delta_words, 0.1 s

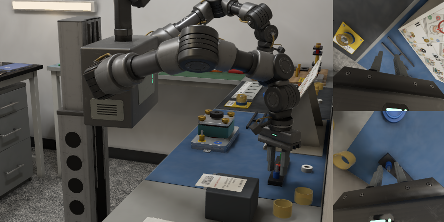R 313 524 1233, 0 100 0, -64 0 77, 32. L 400 426 1898, 0 100 0, 24 0 -97, 32. Base. Camera 566, 0 28 96, 100 0 0

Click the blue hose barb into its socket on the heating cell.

R down 8 away 1 tipaway 0 L right 0 tipaway 0 B500500500
